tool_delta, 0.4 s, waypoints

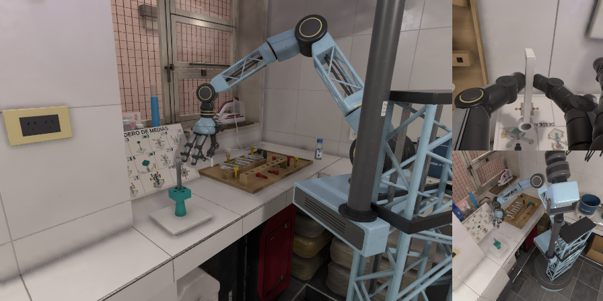R -86 344 1121, -3 100 -6, -69 -6 -72, 4, tips 0 -13 175, 30 96 176, 0 14 177, -30 97 176. Base. Camera 503, 0 27 96, 100 -1 0

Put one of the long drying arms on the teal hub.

R543638493498497502496t500519491i500500500m500470484r500500500 B500500500
